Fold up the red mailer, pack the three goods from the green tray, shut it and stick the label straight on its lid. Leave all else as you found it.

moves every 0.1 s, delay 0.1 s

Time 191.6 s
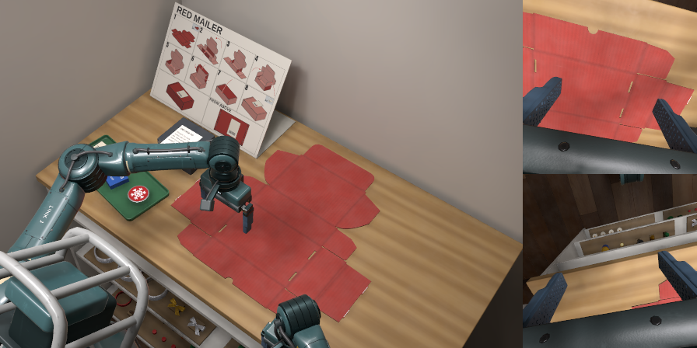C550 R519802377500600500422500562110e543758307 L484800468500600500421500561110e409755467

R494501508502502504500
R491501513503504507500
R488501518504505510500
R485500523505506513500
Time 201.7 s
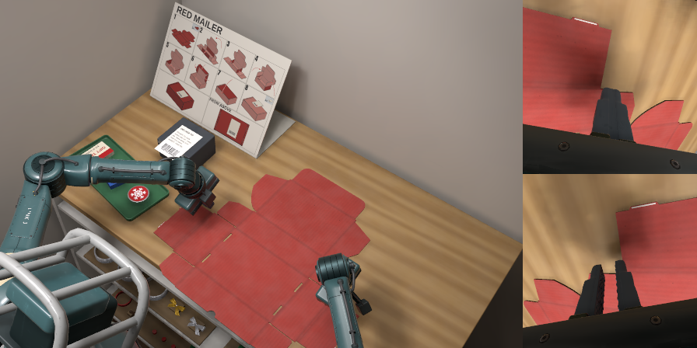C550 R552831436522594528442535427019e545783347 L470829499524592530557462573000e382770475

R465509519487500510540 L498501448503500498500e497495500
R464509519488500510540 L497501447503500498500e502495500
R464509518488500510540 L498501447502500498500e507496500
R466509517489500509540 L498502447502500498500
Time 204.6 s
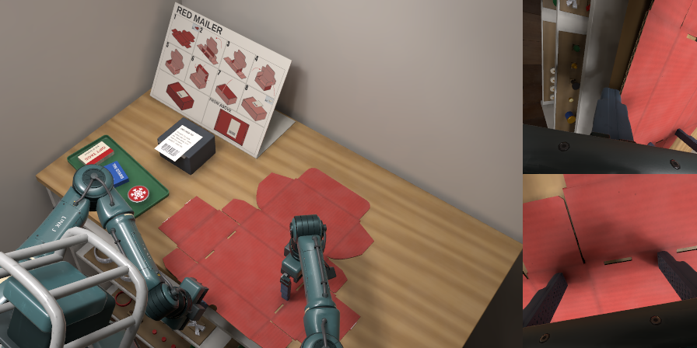C550 R530839449500600501437501422109e531785374 L470838433533584542553446566000e409773470

L516473517
L519477520
L521482523
L521490526
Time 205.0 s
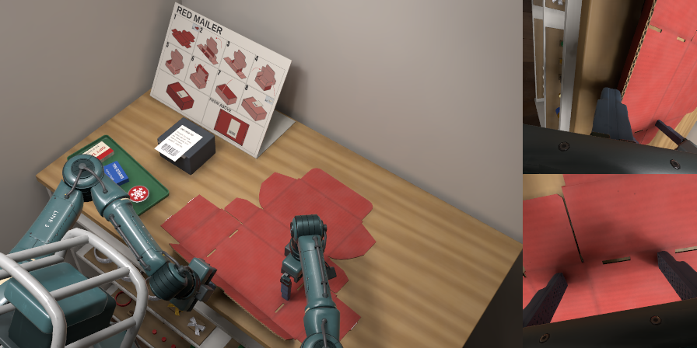C550 R530839449500600501437501422109e531785374 L476828440534584542553446565000e406766470

L522498527
L520507527
L515512522500499501516
L493506506498499503500
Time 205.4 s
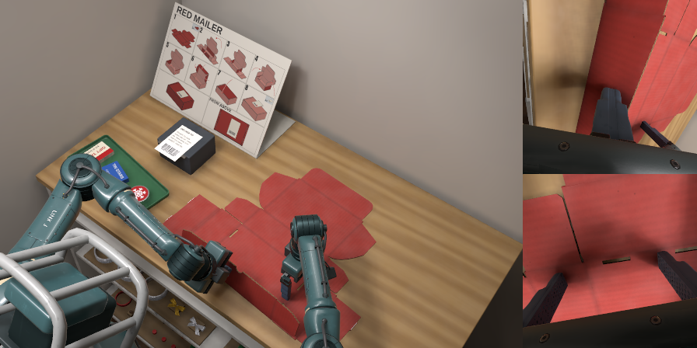C550 R530839449500600501437501422109e531785374 L484829450534584542553446565000e406768471

L469498492495500504500
L455498497491500507500e464492509
L451504510488499511500
L449507517486500513500
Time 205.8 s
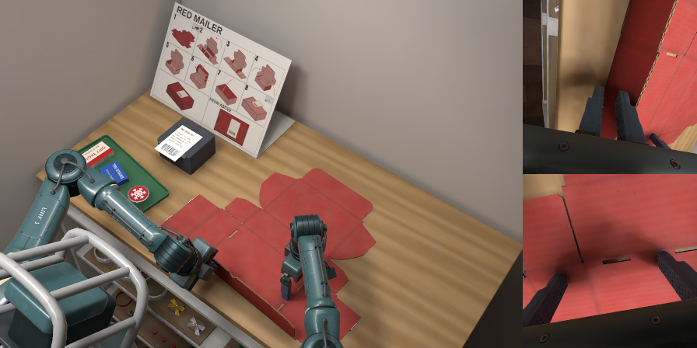C550 R530839449500600501437501422109e531785374 L468829450525591531557460571016e392766474

L451507518485500512540
L462505520489500509540
L478502523495500505540
L503497521502500499500
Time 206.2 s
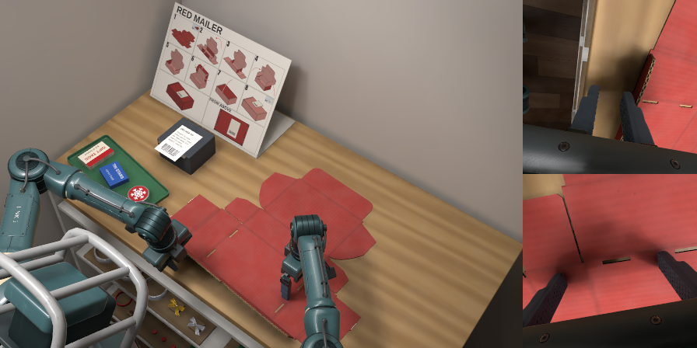C550 R530839449500600501437501422109e531785374 L452831458514598517561478576035e374768475

L525494515508499494500
L536494502509500493500
L539494491507500494489e536494499
L538496481e540493497
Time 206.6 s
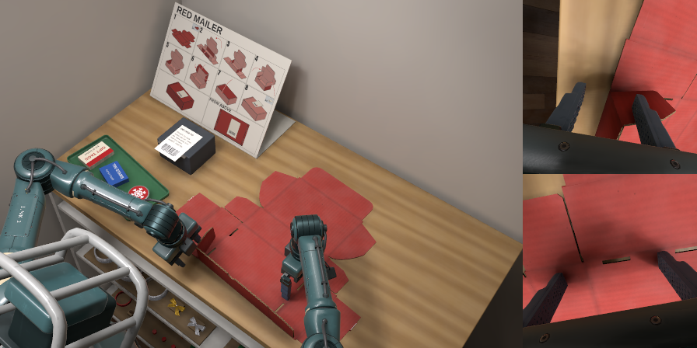C550 R530839449500600501437501422109e531785374 L462829461521594526559467574057e380768475

L534499475501500499475
L520502480
L506503488500501500479
L499503493
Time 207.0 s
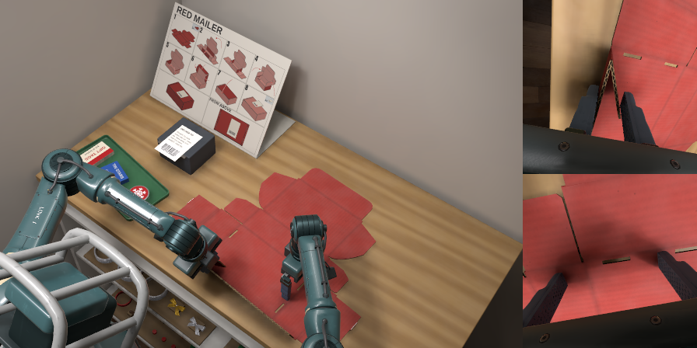C550 R529839449500600501437501422109e531785374 L473829452522593528559464573019e396766473

L497503495500500499490
L497502496500500500493
L498502497
hold
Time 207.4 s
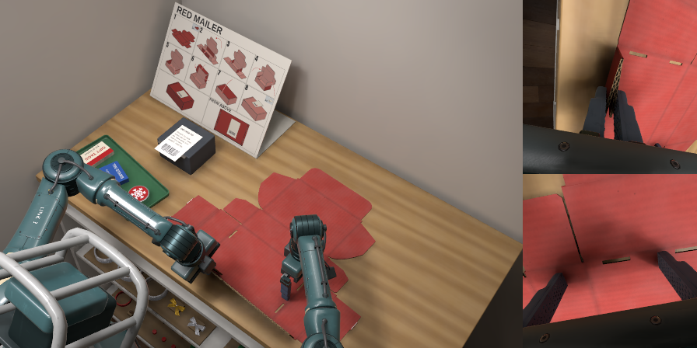C550 R529839449500600501438501422110e531785374 L472829451523593529558463573010e396767473

L499501499499500501509
L499498499
L499492500499500501521
L498483500
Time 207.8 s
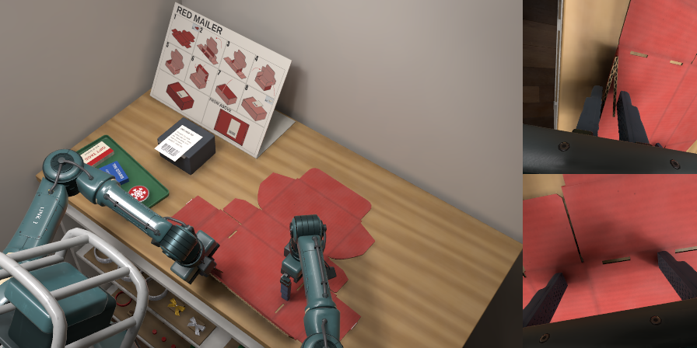C550 R529839449500600501438501422110e531785374 L472829450522593528558464573024e396767473

L496475500499499500472
L490470501496494500500
L485470505492487500500
L485481511491484500500
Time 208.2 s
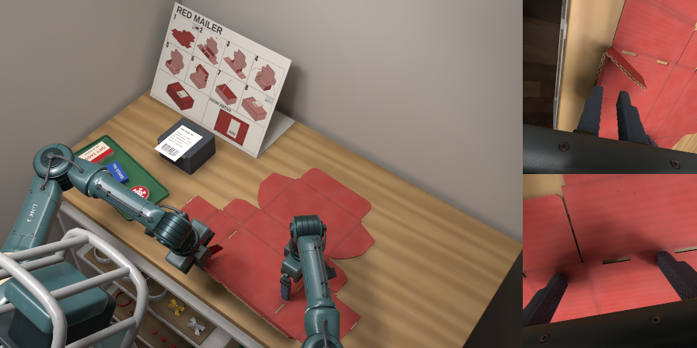C550 R529839449500600501438501422110e531785374 L468816451520595525551468580009e390761473

L489493517491483500500e483499502
L492499519491483500500e485501502
L493501520492483499500e486504502
L493501520492483499500e488503501
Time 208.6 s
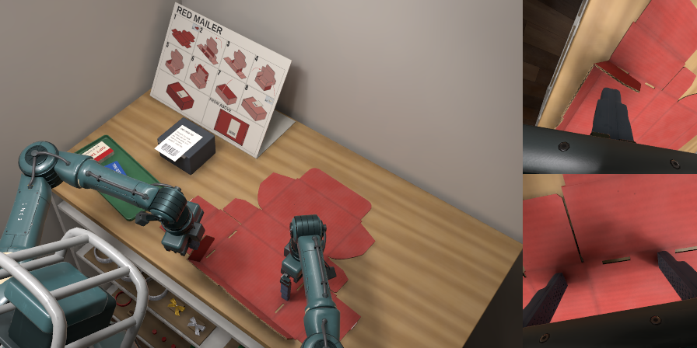C550 R529839449500600501438501422110e531785374 L464813458516597517528479594000e384762474

L493502520492483499540
L494502521493483499540
L493504521493483500540
L493505521494482500537
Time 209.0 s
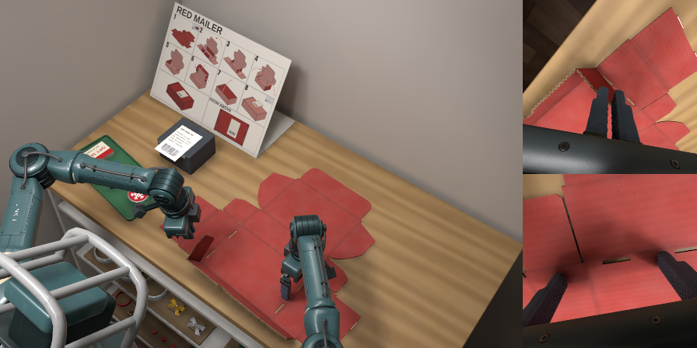C550 R529839449500600501438501422110e531785374 L460814467514599510503490599016e379763474

L493507520494482500500
L493509520495482501500
L493510521495482501500
L493511521495482501500
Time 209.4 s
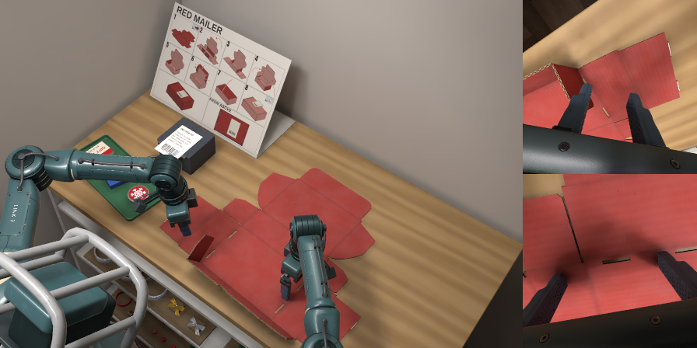C550 R529839449500600501438501422110e531785374 L457817476511599505476497597044e376766475

L492511521495482501500
L493511520495482501500
L493510520495482501500
L493511520495482501500e497503500
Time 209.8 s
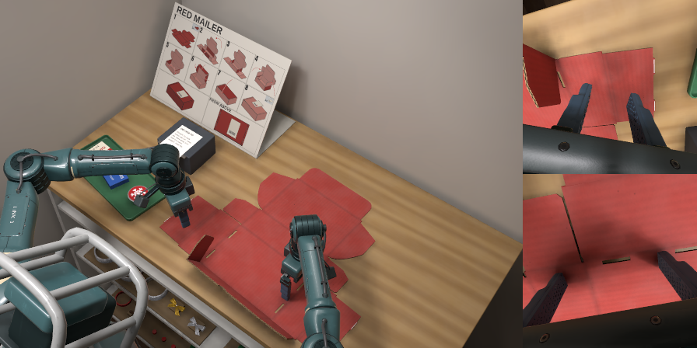C550 R529839449500600501438501422110e531785374 L454821483509600501453504588044e375768475

L492511521495482501500e498501500
L493510521496482501500
L494513520496483501500
L495525516496486501500
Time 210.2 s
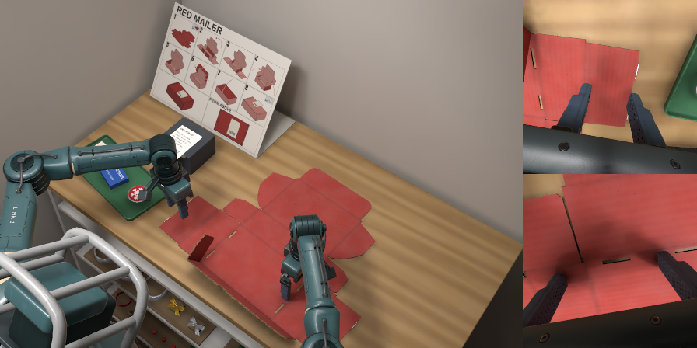C550 R529839449500600501438501422110e531785374 L451826493508600496429509570044e374770475

L497536511497490500500
L499532506499494500500
L500521502
L503510499
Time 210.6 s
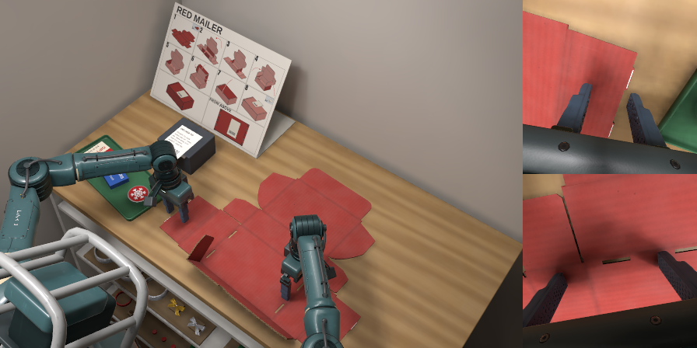C550 R529839449500600501438501422110e531785374 L450838496508599494422511562044e374775475

L505504496
L508503494
L508502494
L506502495
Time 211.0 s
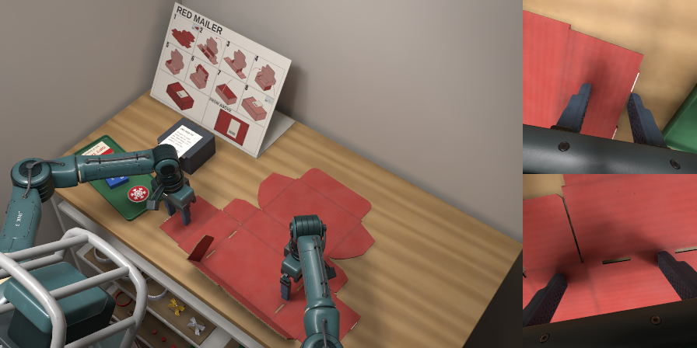C550 R529839449500600501438501422110e531785374 L451839495508600495422509562045e375776475

L505502496
hold
hold
L508500503498503499500
L511498508498504499500
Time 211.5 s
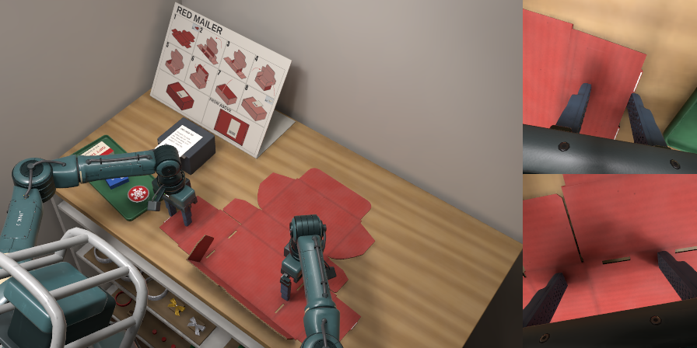C550 R529839449500600501438501421110e531785374 L451839495507600495422509562045e377776475

R498509499 L511494507499503498500
L507490502
L506486498
L507483496e503490500
